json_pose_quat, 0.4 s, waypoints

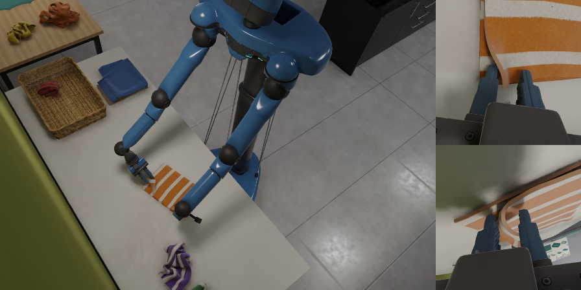R 577 -95 833, -15 67 -73, -98 1 20, 26. L 578 161 834, -25 -26 -93, -97 0 26, 26. Base. Camera 1088 695 2554, -45 -33 -83, -68 73 8
{"right": {"position": [0.577, -0.095, 0.833], "rotation": [0.185, -0.629, 0.685, 0.319], "gripper": 0.026}, "left": {"position": [0.578, 0.161, 0.834], "rotation": [0.184, 0.706, -0.684, 0.000], "gripper": 0.026}, "base": [0.000, 0.000, 0.000]}

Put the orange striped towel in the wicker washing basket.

{"right": {"position": [0.586, -0.094, 0.838], "rotation": [0.205, -0.638, 0.679, 0.299], "gripper": 0.044}, "left": {"position": [0.582, 0.162, 0.837], "rotation": [0.174, 0.706, -0.687, 0.012], "gripper": 0.043}}
